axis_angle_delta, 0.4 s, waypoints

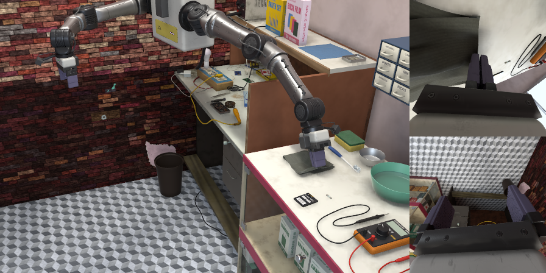R 601 92 1031, 0 0 -100, 0 -100 0, 94. L 98 995 932, 11 48 -87, 20 85 49, 2. Base. Camera 1038 1730 1667, -49 -72 -49, -83 56 0

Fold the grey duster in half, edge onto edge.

right position: 0.0 0.0 0.0
left position: -0.1 -0.4 -0.4; rotation: -0.99 0.13 0.00 1.1; gripper: 0.0
base: 0.0 0.0 0.0
